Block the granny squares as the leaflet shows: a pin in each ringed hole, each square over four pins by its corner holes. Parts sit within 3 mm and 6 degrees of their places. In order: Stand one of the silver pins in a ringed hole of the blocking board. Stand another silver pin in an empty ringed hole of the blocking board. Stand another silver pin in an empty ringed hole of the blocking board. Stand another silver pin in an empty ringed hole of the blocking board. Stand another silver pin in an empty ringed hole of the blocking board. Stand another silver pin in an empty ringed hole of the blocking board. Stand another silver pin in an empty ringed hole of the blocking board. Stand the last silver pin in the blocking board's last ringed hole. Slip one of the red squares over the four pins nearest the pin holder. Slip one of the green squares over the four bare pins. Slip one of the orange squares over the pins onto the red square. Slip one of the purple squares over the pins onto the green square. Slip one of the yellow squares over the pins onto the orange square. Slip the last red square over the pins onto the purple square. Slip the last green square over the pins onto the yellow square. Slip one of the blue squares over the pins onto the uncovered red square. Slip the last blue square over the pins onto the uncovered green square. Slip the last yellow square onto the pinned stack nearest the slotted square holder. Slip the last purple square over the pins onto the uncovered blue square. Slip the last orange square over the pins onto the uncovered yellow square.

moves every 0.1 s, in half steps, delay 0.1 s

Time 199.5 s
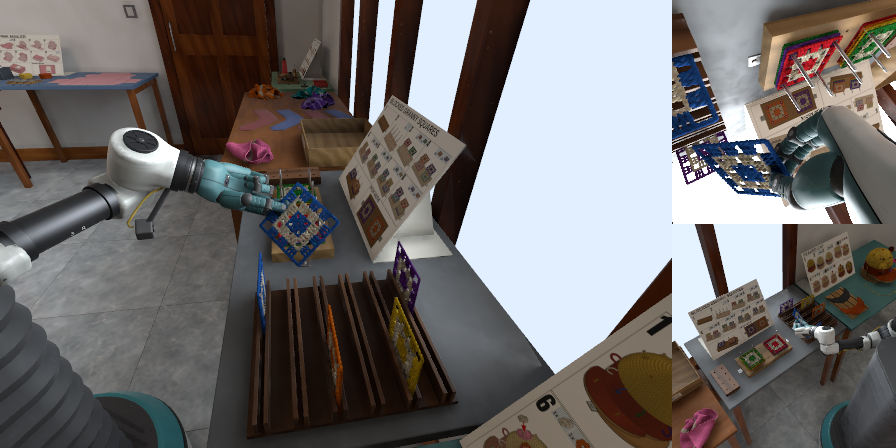C534 R479571362598507479511565575001t515538624i523555625m506554625r490543556l478542551e394552287

R483518574447446491500
R485520571447448491500
R485522566448448493500
R485528559448446493500
R489528553448446493500
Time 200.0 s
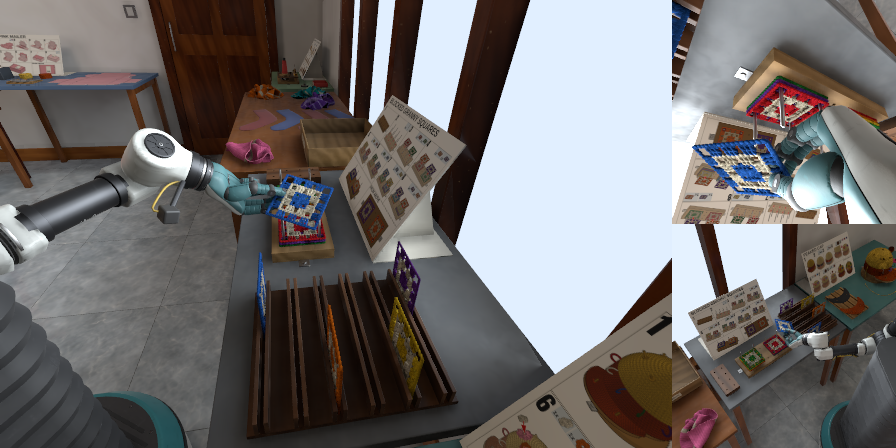C534 R476577383597500524490593536001t515538624i523555625m506554625r490543556l478542551e390553298

R491528540450450494500
R493526527455456494500
R495522515465466495500
R497512506477476497500
R497504502487486498500
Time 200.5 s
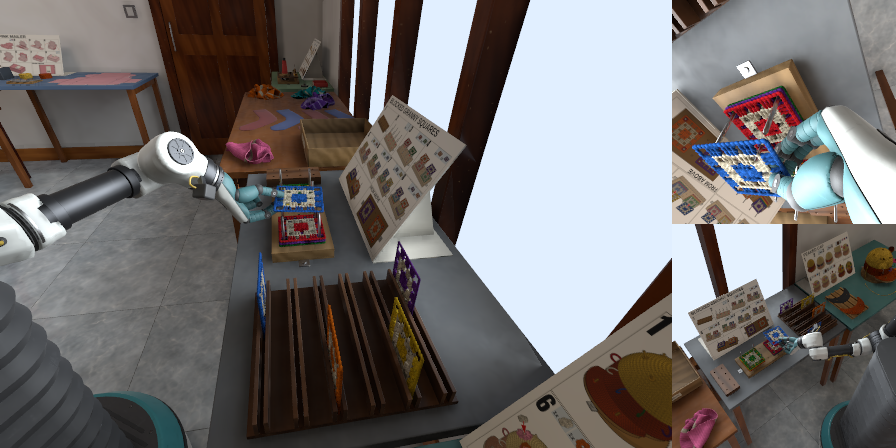C534 R474585392581512557489599495001t515538624i523555625m506554625r490543556l478542551e392552304

R497498499
R497498499
hold
hold
Rt500512496
hold
R497496499
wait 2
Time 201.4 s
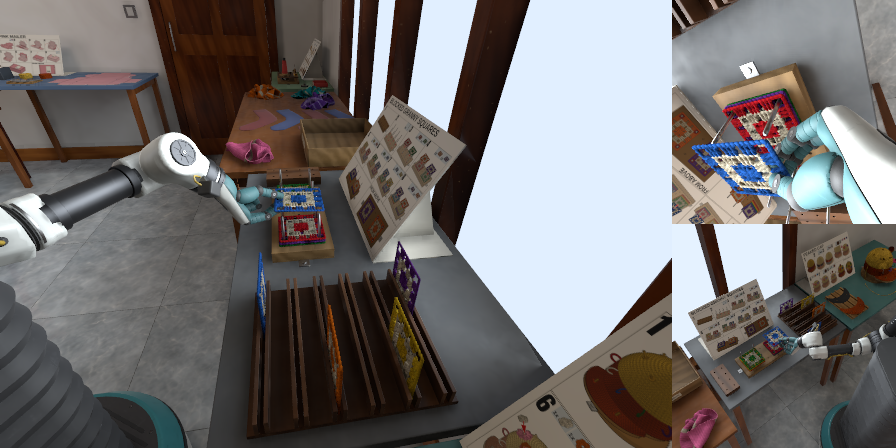C534 R473585392579513560490599491001t515538624i523554625m506554625r490543556l478542551e393552304

hold
R500510500501498497500
R500522500503496494500
R500528500502496496500
R497522499
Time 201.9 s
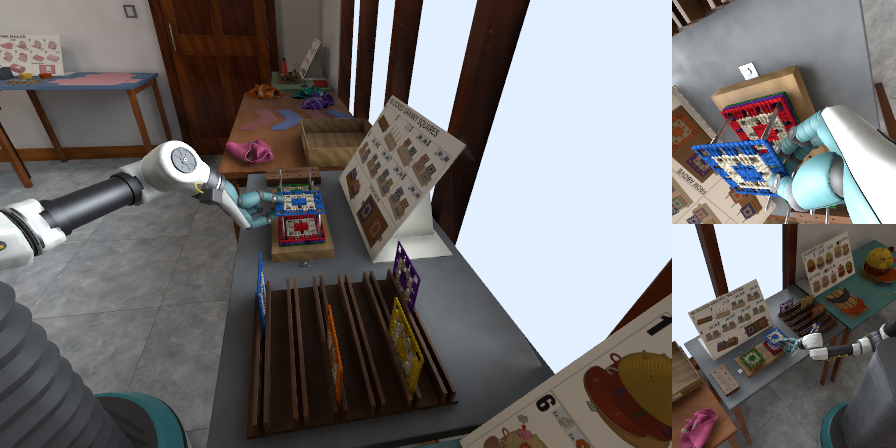C534 R473588392578510561493599492001t515538624i523554625m506554625r490543556l478542551e393552303

R498510501
hold
R498498501
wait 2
R500500500499500505500
R500504500498500513500
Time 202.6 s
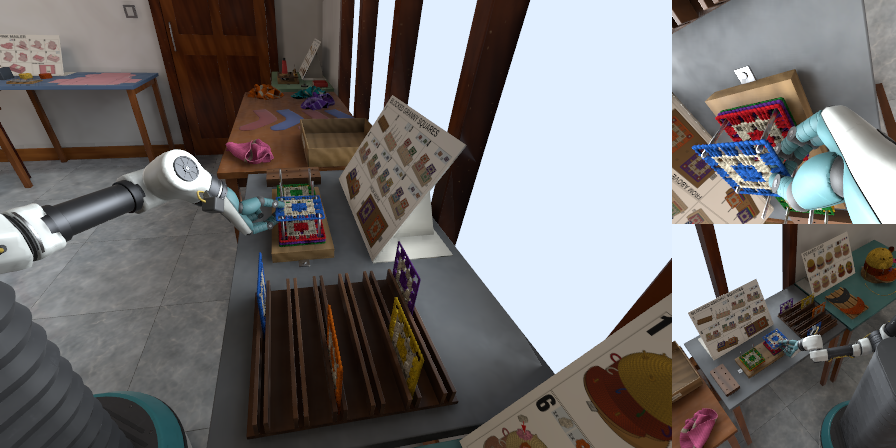C534 R473591392578511562493599492001t515538624i523554625m506554625r490543556l478542551e393552303

R500504500497500515500
R500504500497500515500
R501504502497500515500
R501506502497500515500
R500506500497500515500
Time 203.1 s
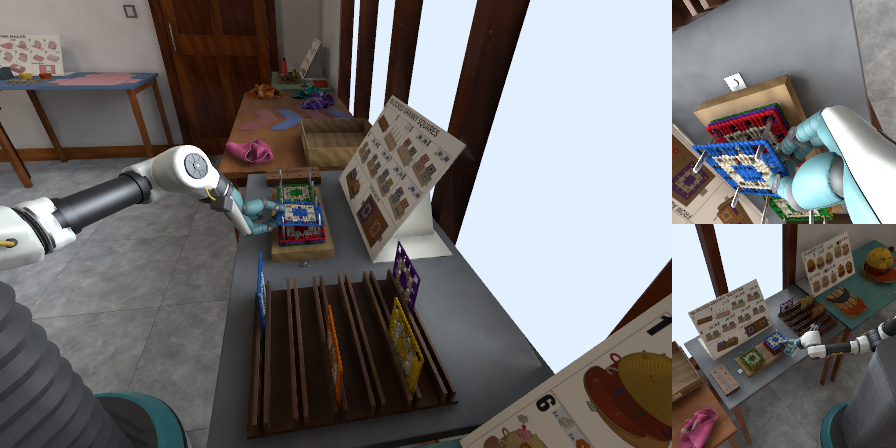C534 R474593392576522561480598490001t515538624i523554625m506554625r490543556l478542551e396552304

R499504498498500513500t500509497i499495499m500494497
R500500500500500507500t500503499i500498499m500498499
Rt500499500i500501500m500501500
Rt500497500i500504500m500504500
Rt500497500i500504500
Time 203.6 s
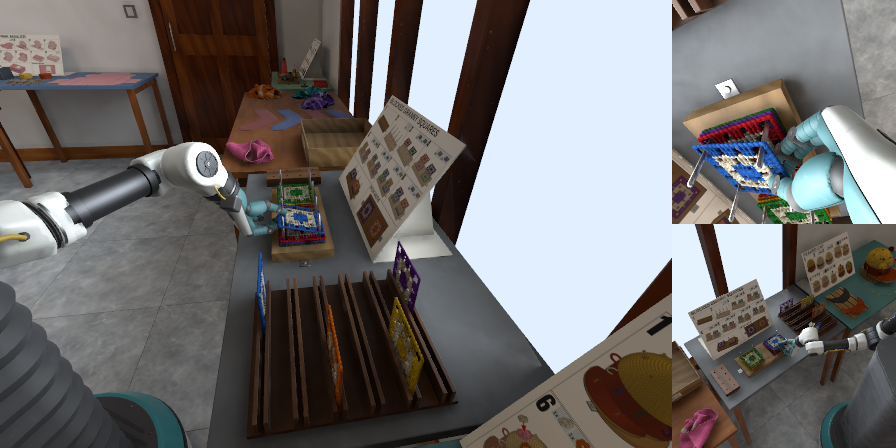C534 R474595392574529561472595489003t515536624i524555625m506555625r490543556l478542551e399551305

hold
Rt500499500m500503500r500498502l500499501
Ri500501500r500499504
R498496501499500503500i500501500r500499503l501498505
R496498500499500510500r500499506l501499504
